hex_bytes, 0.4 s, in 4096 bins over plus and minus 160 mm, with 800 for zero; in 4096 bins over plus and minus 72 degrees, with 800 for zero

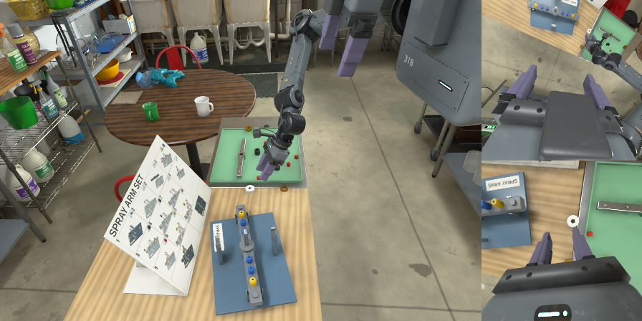R 16 732 833, -49 86 -10, -20 1 98, 41. L 163 233 586, -17 98 11, -13 -13 98, 94. Base. Camera 1687, -5 63 78, 100 8 0

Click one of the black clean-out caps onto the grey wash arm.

556B8E7278237FD7BE919800800800800800800000800800800
